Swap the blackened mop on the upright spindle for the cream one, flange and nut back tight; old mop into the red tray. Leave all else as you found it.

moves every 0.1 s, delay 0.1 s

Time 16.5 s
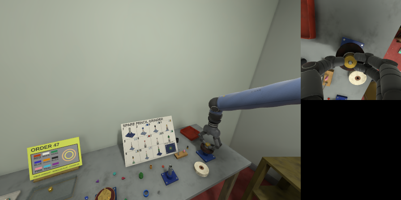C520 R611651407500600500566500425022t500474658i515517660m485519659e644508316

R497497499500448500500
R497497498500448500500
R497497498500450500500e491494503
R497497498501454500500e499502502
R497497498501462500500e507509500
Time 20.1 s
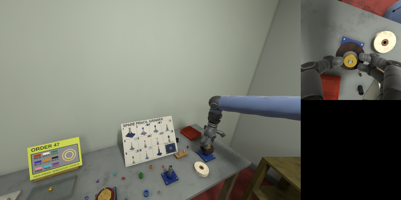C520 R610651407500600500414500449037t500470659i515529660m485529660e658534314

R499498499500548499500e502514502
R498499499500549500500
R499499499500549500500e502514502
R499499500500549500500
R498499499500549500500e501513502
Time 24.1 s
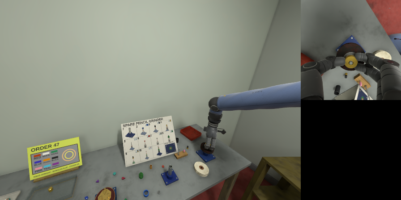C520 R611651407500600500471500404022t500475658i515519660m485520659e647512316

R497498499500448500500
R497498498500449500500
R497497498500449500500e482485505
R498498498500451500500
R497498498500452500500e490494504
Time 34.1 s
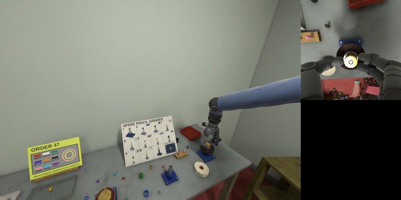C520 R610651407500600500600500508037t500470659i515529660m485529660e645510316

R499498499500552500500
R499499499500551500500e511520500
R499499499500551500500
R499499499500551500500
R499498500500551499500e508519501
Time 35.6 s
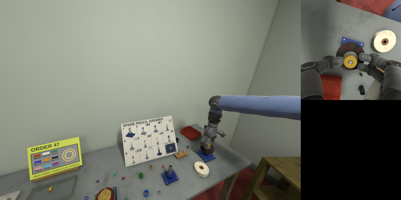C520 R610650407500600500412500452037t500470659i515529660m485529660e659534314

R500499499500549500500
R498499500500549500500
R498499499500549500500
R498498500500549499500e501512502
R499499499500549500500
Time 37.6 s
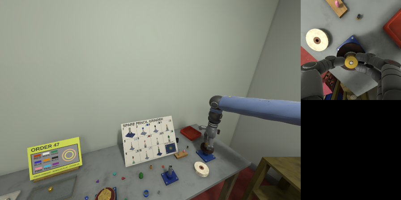C520 R610651407499600500532500595024t500475658i515521660m485521659e660540314

R498497500501456500500t500509496i500492497m500492497
R498497499500451500500t500510496i500491497m500491497
R498497499500451500500t500511495i500491496m500490496e494489503
R498498500500451500500t500511495i500490496
R498498499500451500500
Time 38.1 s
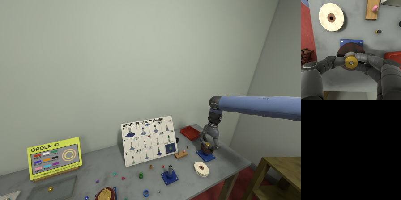C520 R610651407500600500448500585023t500475658i515520660m485521660e658532314

R498497499500451500500i500491496e493489503
R498497499500451499500
R497498499500451500500e491485503
R497498499500450500500
R497497499501449500500
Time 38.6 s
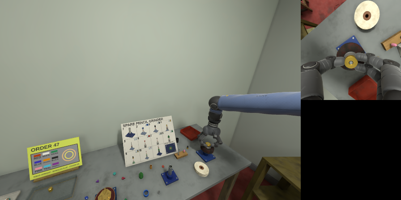C520 R611651407500600500401500510023t500475658i515520660m485520660e654524314

R498497499501448500500e491487503
R498498499500449500500
R497497499500448499500
R498497499500448500500e488485504
R498497499500449500500
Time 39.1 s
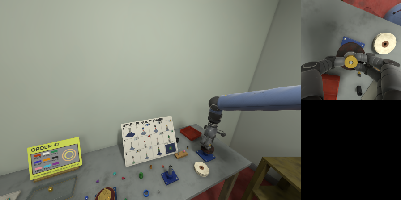C520 R611651407500600500428500431023t500475658i515520660m485520660e650517315

R498497498501449500500e487484504
R498497498501448500500
R498498498500449500500
R498497499500449500500e483485505
R498497499500449500500
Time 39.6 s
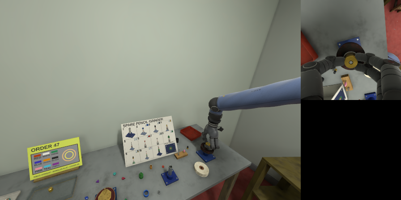C520 R611651407500600500515500401022t500475658i515520660m485520660e643508316

R498497499500449500500
R499497499501451500500
R499497499501453500500e492495503
R499497499500453500500e497501503
R499497499500454500500e500504503
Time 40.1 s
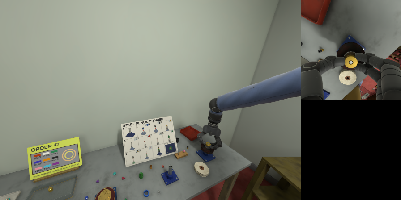C520 R611651407500600500592500461023t500475659i515520660m485520660e636499317

R499497499500453500500e501504502
R499497499501453500500e501504502
R499497499501458500500t500506497i500496498m500496498e504507501
R499497499500467500500t500499500i500500501m500500501e509513501
R499498499500479500500t500498500i500501500m500501500e509513501
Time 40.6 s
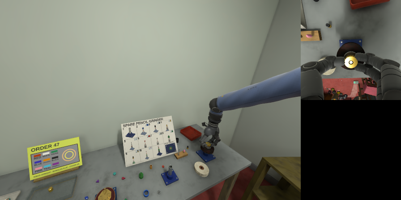C520 R611650407500600500594500535023t500475659i515520660m485520660e637500317

R499498499500491500500t500497500i500502500m500502500
Rt500497499i500504499m500504499
Rt500495500i500507499m500507499
Rt500498500i500507500m500506500
Ri500504500
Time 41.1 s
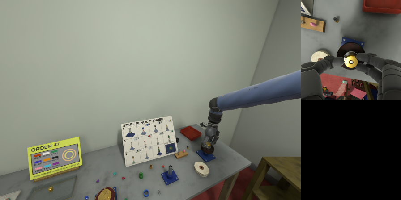C520 R611650407500600500585500553032t500470658i515525660m485525660e639502317

hold
R498499500500505499500e507512502
R498498500500516499500
R499499499500529500500
R499498499500541500500
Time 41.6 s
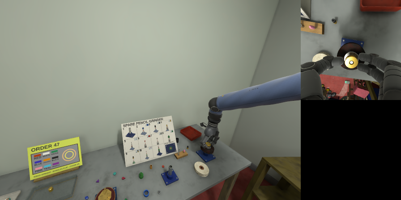C520 R611650407500600500590500543037t500470659i515529660m485529660e641505317

R499499499500548500500
R499499499500550500500
R499499499500551500500
R498499499500552499500e510520501
R499499500500551499500
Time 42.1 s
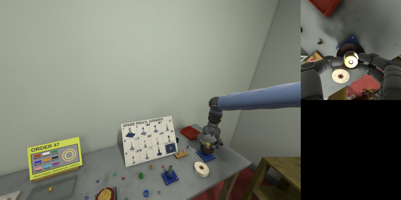C520 R611650407499600500591501459037t500470659i515529660m485529660e649515315

R498498499500551500500e508518501
R499498499500551500500
R499499499500551500500
R499499500500549500500
R499499499500548500500e505516502
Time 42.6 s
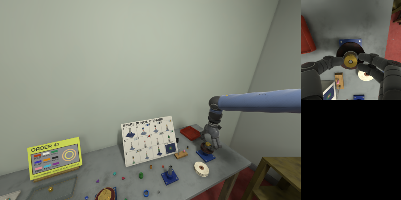C520 R611650407500600500519500402037t500470659i515529660m485529660e655523314

R499499499500549499500
R498499499500549499500
R498499499500549500500e504515501
R499499499500548500500
R499498499500549500500
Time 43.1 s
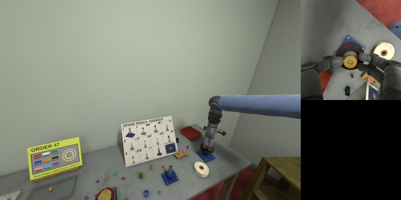C520 R611651407500600500434500425037t500470659i515529660m485529660e658531314

R499498500500549500500
R499499500500549500500e502514502
R498499499500548500500
R498498499500549500500
R499499499500549500500e502514502
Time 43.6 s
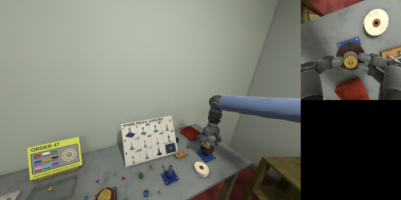C520 R610650407500600501400500507037t500470659i515529660m485529660e660538314

R499499500500549500500
R498499499500548500500
R499499499500548500500e501511501
R499498499500549500500
R499498499500548500500
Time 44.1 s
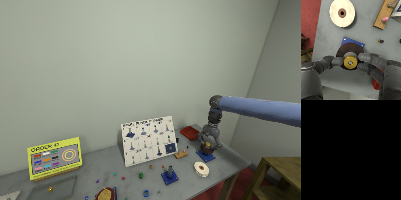C520 R610650407500600500445500583037t500470659i515529660m485529660e662544314

R499499499500546500500e499504502
R499499499500544500500t500506500i500496500m500496500
R498497500500538500500t500507500i500495500m500495500e497493502
R499498499500529500500i500495500m500495500e495483502
R498497500500516499500t500498500i500495500m500495500
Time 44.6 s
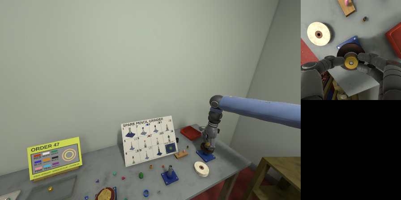C520 R610651407500600500524500597030t500474659i515526660m485526660e662545314

Ri500495500m500495500
Ri500495500m500499500
R499499499t500500499i500499500
R499499498500498500500t500505498i500497498m500497498
R498499498500489500500t500510496i500494497m500493497e497492501
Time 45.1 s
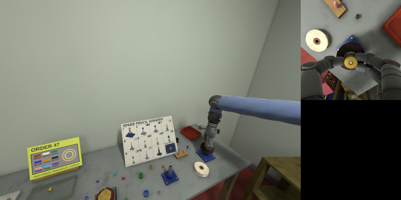C520 R610650407500600500538500593027t500472659i515521660m485522660e661541314

R498498499500477500500
R498498499500464500500t500508497i500493497m500493497e496489501
R499498500500456500500t500509496i500492496m500491496
R499498500500452500500t500510495i500491496e495489502
R499498500500451500500t500512495i500490496m500490496
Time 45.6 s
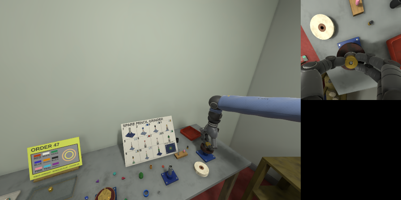C520 R610650407500600500489500599023t500475658i515520659m485521659e659536314

R498497500500451500500
R498497499500451500500e494488502
R498498500500451500500
R498498500500451500500e492487503
R498498500500450500500
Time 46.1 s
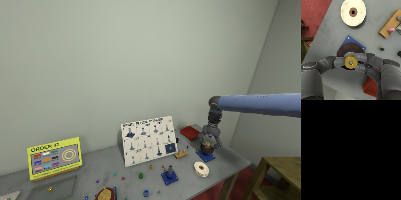C520 R610651407500600500415500552022t500475658i515520659m485520659e656529314

R498498500500450500500
R498498499500450500500e491487503
R498498500500449500500
R497498500500448500500e489485504
R497497499500449500500
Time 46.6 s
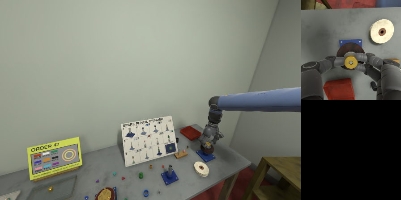C520 R611650407500600500408500461022t500475658i515519659m485520659e652520315

R497498499500449500500
R497498499500449500500e487485504
R497497499500449500500
R497497499501449500500
R497498499501448500500e485485504
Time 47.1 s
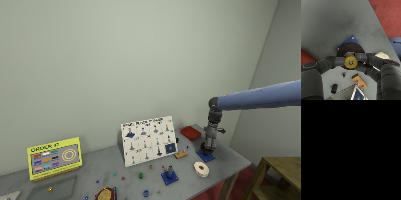C520 R611650407500600500479500402022t500475658i515520660m485520660e646511316

R498497499500448500500
R497497499500449499500
R498498499500450500500e482486506
R498498498500452500500e485489505
R498497498500453500500e493497503
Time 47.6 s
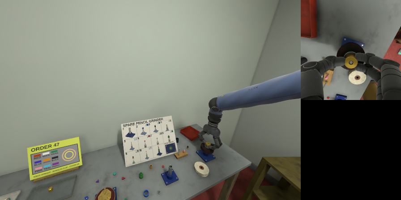C520 R611650407500600500568500426022t500475658i515520660m485520660e637501317

R498497499500453500500e499502502
R498496499501453500500e501503502
R498496499501453500500e501502501
R499497499500453500500e500504502
R499497499500459500500e504508502
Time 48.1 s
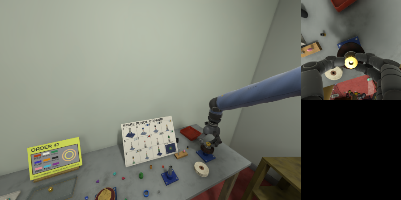C520 R611650407500600500600500505022t500475658i515520660m485520660e636499317

R499497499500468500500e510512500
R499497499500480500500e509512501
hold
Ri500491496m500491496
Rt500508496i500494498m500493498
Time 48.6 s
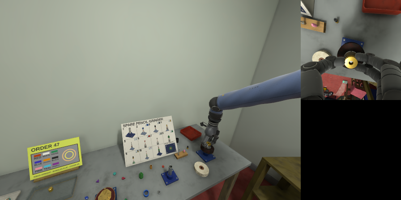C520 R610649407500600500585500553022t500475658i515520660m485520660e639502316

Rm500494498
Re502506502
R499496499t500507496e505508501
R499493499t500507497e507508499
R499490499i500494497e507507499
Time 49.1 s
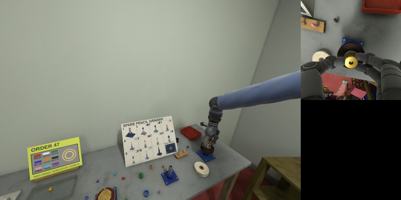C520 R611649407500600500585500552023t500475658i515520660m485521660e640502316

R500488499e509508498
R500485500500502500500e511511497
R502486500500506500500e514515496
R506488500500510499500e516518496
R509491500500514499500t500509496i500493497m500492497e513516498
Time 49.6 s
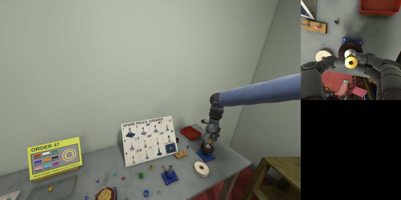C520 R611643407500600500587500549023t500475658i515520660m485521660e646506313

R511496499500517500500i500492496m500492496
R512498500500519500500
R512497501500520500500e509514499
R512498500500519500500e513522499
R512499500500519500500e513522499
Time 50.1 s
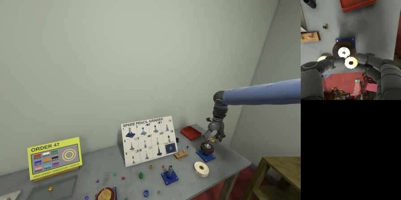C520 R618641408500600500598500519023t500475658i515520660m485520660e652512311

R513498500500519500500
R512497500500519499500
R511498500500519499500
R512499500500520500500
R514502500500520500500
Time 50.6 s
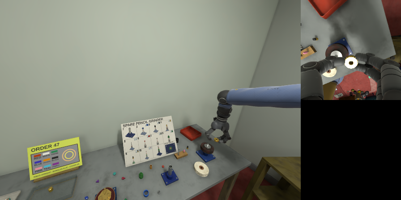C520 R625641408500600500598500483023t500475658i515520660m485520660e657519309

R515504500500519500500
R515505501500519499500
R515506501500519499500
R514507500500519500500
R514508500500519500500
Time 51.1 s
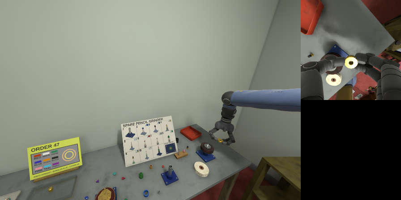C520 R634644409500600500586500448023t500475658i515520660m485520660e661524308

R512509500500520499500
R508510500500520499500
R505513499501519500500
R503515499501519500500
R502515499500519500500e501515504
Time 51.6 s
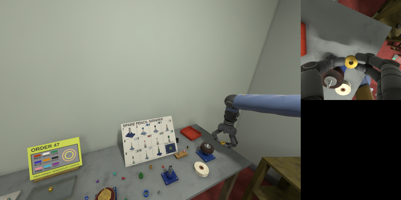C520 R640650410500600500561500421023t500475658i515520660m485520660e664531307

R502516500500519499500
R502517500500518499500
R502519499500517500500
R501522499501514500500
R500526499501509500500
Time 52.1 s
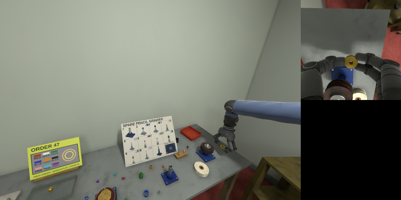C520 R641660410500600500530500405023t500475658i515520660m485520660e665539308

R499527499500505500500
R499525499
R499518500t500508497i500494498m500493497
R499512499t500507497i500495498m500494497
R499505499
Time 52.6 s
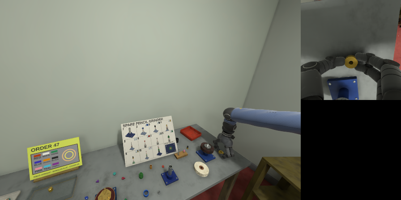C520 R642674410500600500521500402023t500475658i515520660m485520660e665548310

R499502499
hold
hold
Rt500505498i500496498m500496498
Rt500501500i500499500m500499500
Rt500499500i500501500m500501500
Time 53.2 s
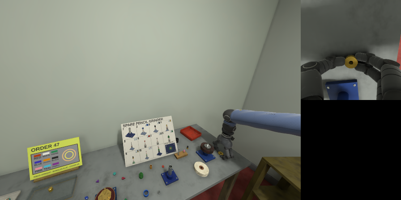C520 R642676410500600500521500402023t500475658i515520660m485521660e665549311

R499499499t500498500i500502500m500502500
Rt500497500i500504500m500504500
Rt500495500i500507500m500507500
Rt500488502i500515500m500514500
Rt500488502i500515500m500514500
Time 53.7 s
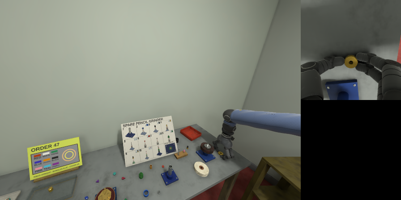C520 R642676410500600500521500402030t500471658i515524660m485524660e665549311

Rt500489502i500513500m500513500
Rt500492502i500504500m500504500
Ri500498500m500498500
R499498500i500496500m500496500
R499493500t500497502
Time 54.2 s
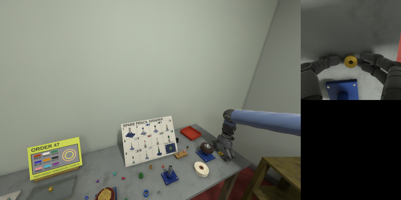C520 R642676410500600500521500402055t500460659i515538660m485538660e665549310

R499483500t500499502e497492502
R498470499t500504499m500499500e498484499
R496457499500498499500t500506498
R493451499499495499500
R486449499498492499500
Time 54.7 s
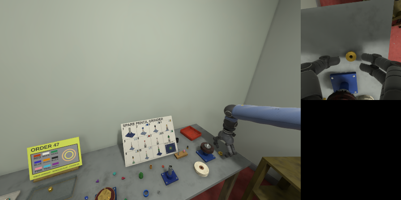C520 R641665410500600500523500403051t500461660i515535660m485535660e665542308

R479454499497490499500
R468462498497489499500e479467512
R459472497497488499500e474466515
R453482497497487499500e474478518
R453494497497488499500e477493520
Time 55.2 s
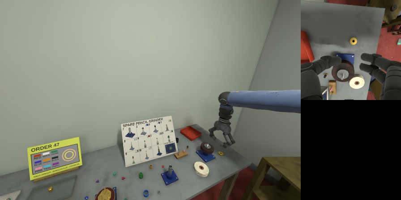C520 R628643409503600497540496408049t500463659i515535660m485534660e658524311

R461506497497490499500e482502519
R472513498498492500500e487508516
R483518498e493511511
R492518499e497513508
R497515499500499500500e499513506
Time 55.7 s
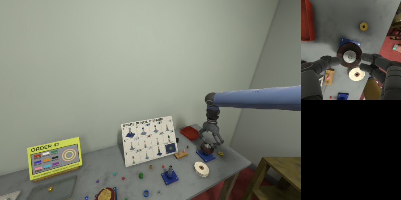C520 R611647407505600494555492417049t500463659i515535660m485534660e650523319

R498512499
R499509499
R499505500
R499503499
R500503499
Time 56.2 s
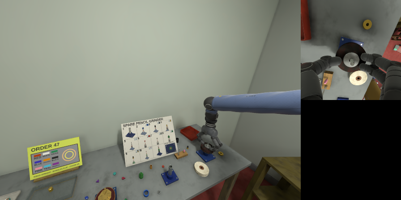C520 R610653408504600494556492417048t500464658i515535660m485534660e650527320

Rt500500501
hold
R500502498
hold
Ri500499500
R500500498t500500502
Rt500504501i500495500m500495500
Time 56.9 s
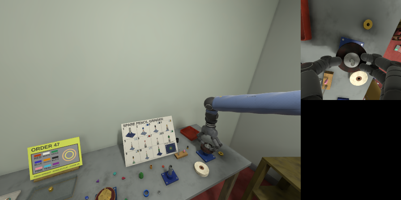C520 R610654408504600495556493417048t500464658i515535660m485534660e650528320

R500500498
Ri500495500m500495500
Rt500505500i500495500m500495500
Ri500495500m500495500
Rt500504501i500495500m500495500
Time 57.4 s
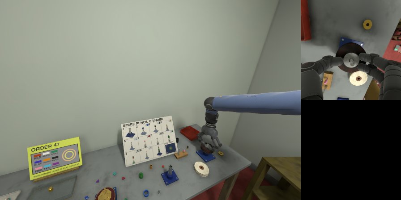C520 R610653408504600494556493417038t500469658i515529660m485529660e650528320

Rt500498501i500501500m500499500
R499500499t500501500i500498499m500499499
R499500499
R499499499500500500500t500503500i500496499m500497499
R499497499t500502500
R499494498501500501500
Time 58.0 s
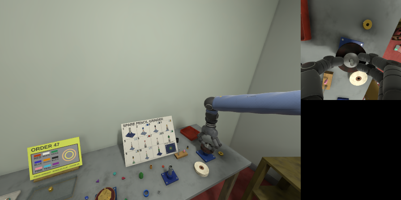C520 R610653408504600494556493417034t500470658i515527660m485526660e650528320

R499490498502500501500t500503499
R499486499502500501500t500504499i500496499m500497499
R499484499m500497499
R499482499t500505498i500495498m500496499
R501481502t500506498
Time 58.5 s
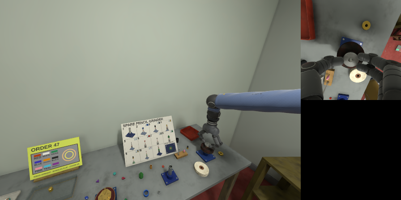C520 R610648407502600497556496417033t500470659i515526660m485525660e653525317

R506481507500498500500i500494498m500495499
R513483513500495500500t500507497m500495498
R524488520500493500500
R532495527500491500500e488501511
R536502531501489500500t500509496i500493497m500494497e485506516
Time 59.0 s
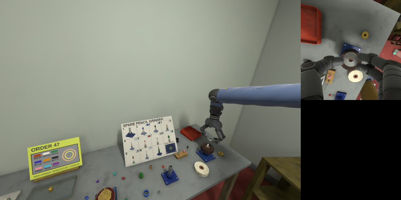C520 R619640415502600497562496422033t500471659i515526660m485525660e651522317

R536508533501489500500e483512519
R534518529501489499500t500510496i500492497m500492497
R528527524501489499500
R519537517501490499500
R512542511501492499500e497542514
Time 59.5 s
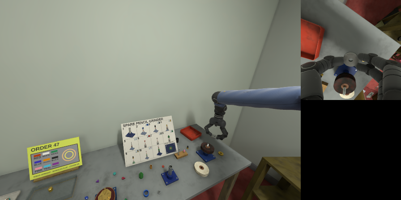C520 R636650430502600497577496436032t500471659i515526661m485525660e642528326

R506543505501494499500e500542511
R503541502501496499500
R500532501
R499524499
R498514499
